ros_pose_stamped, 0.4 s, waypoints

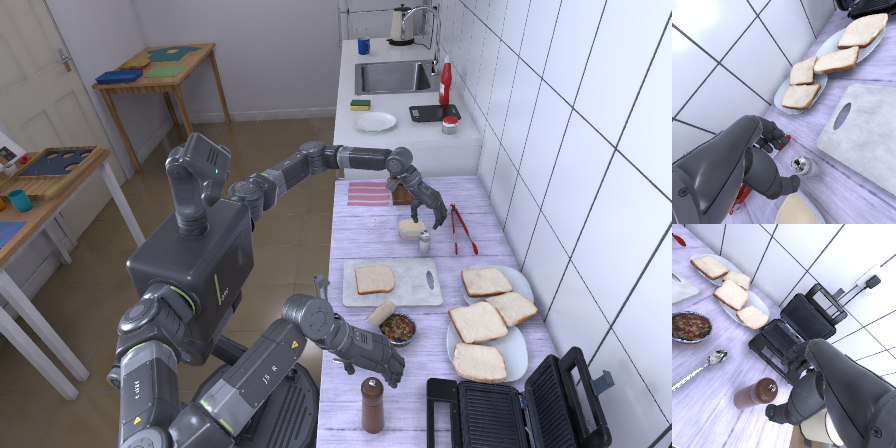R 497 -164 220, 0 0 -100, 97 26 1, 64, tips 15 7 125, 21 86 126, 4 87 125, -12 87 122, -27 89 109. L 556 443 128, 1 0 -100, -97 26 0, 50, tips 15 -15 124, 21 -79 126, 4 -79 125, -12 -80 122, -28 -82 109. Base. Camera 595 -598 953, -25 74 -62, 96 26 -7
right_pose: {position: {x: 0.4974, y: -0.1638, z: 0.2202}, orientation: {x: 0.609, y: 0.793, z: 0.003, w: 0.000}}
right_gripper: {position: 0.0642}
right_thumb: {thumb_x: 0.0152, thumb_y: 0.0074, thumb_z: 0.1245}
right_index: {index_x: 0.0211, index_y: 0.0865, index_z: 0.1255}
right_middle: {middle_x: 0.0040, middle_y: 0.0868, middle_z: 0.1254}
right_ring: {ring_x: -0.0124, ring_y: 0.0872, ring_z: 0.1217}
right_little: {little_x: -0.0274, little_y: 0.0887, little_z: 0.1094}
left_pose: {position: {x: 0.5555, y: 0.4430, z: 0.1279}, orientation: {x: -0.608, y: 0.794, z: 0.000, w: 0.004}}
left_gripper: {position: 0.0498}
left_thumb: {thumb_x: 0.0149, thumb_y: -0.0146, thumb_z: 0.1244}
left_index: {index_x: 0.0210, index_y: -0.0794, index_z: 0.1256}
left_middle: {middle_x: 0.0041, middle_y: -0.0794, middle_z: 0.1254}
left_ring: {ring_x: -0.0124, ring_y: -0.0801, ring_z: 0.1216}
left_little: {little_x: -0.0276, little_y: -0.0822, little_z: 0.1092}
base: {forward: 0.0000, left: 0.0000, turn_left: 0.000}

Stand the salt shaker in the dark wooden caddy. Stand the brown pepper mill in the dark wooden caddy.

right_pose: {position: {x: 0.4986, y: -0.1651, z: 0.2016}, orientation: {x: 0.609, y: 0.793, z: -0.002, w: 0.002}}
right_gripper: {position: 0.0643}
right_thumb: {thumb_x: 0.0153, thumb_y: 0.0066, thumb_z: 0.1246}
right_index: {index_x: 0.0210, index_y: 0.0873, index_z: 0.1258}
right_middle: {middle_x: 0.0040, middle_y: 0.0866, middle_z: 0.1253}
right_ring: {ring_x: -0.0124, ring_y: 0.0871, ring_z: 0.1217}
right_little: {little_x: -0.0273, little_y: 0.0887, little_z: 0.1097}
left_pose: {position: {x: 0.5553, y: 0.4440, z: 0.1098}, orientation: {x: -0.611, y: 0.791, z: 0.003, w: 0.000}}
left_gripper: {position: 0.0503}
left_thumb: {thumb_x: 0.0151, thumb_y: -0.0146, thumb_z: 0.1244}
left_index: {index_x: 0.0209, index_y: -0.0791, index_z: 0.1256}
left_middle: {middle_x: 0.0041, middle_y: -0.0797, middle_z: 0.1253}
left_ring: {ring_x: -0.0125, ring_y: -0.0799, ring_z: 0.1216}
left_little: {little_x: -0.0276, little_y: -0.0827, little_z: 0.1092}
